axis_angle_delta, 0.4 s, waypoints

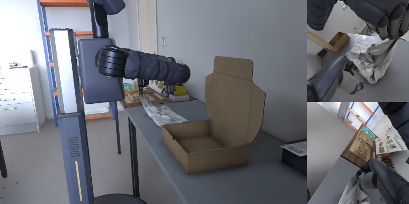R 286 277 128, 0 0 -100, 10 99 0, 0, tips 14 45 121, 17 53 123, 7 45 63, -10 43 56, -22 42 51. L 444 238 94, 0 0 -100, 38 92 0, 18, tips 15 -24 124, 15 -70 126, 7 -44 74, -10 -40 66, -21 -40 59. Base. Camera -38 -1119 433, 27 93 -25, 96 -28 -4

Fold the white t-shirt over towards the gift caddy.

right position: 0.0 0.0 0.0; thumb: 0.5 2.4 -1.3; index: 0.5 -2.6 -1.5; middle: 0.0 0.0 0.0; ring: 0.0 0.0 0.0; little: 0.1 0.0 0.1
left position: -2.1 0.5 -1.5; rotation: 0.00 0.00 -1.00 5.6; gripper: 1.9; thumb: 0.0 0.0 0.0; index: 0.0 0.0 0.0; middle: 0.0 0.0 0.0; ring: 0.0 0.0 -0.1; little: 0.0 0.0 0.0
base: 0.0 0.0 0.0
